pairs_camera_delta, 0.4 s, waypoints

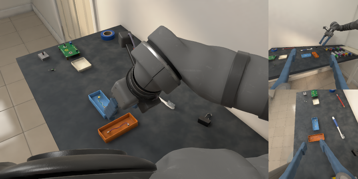R -28 40 600, -29 33 90, 82 -40 41, 50. L -412 -16 592, 98 -10 17, 19 71 -68, 124. Camera 586, -3 -75 -67

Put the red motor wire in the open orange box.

done
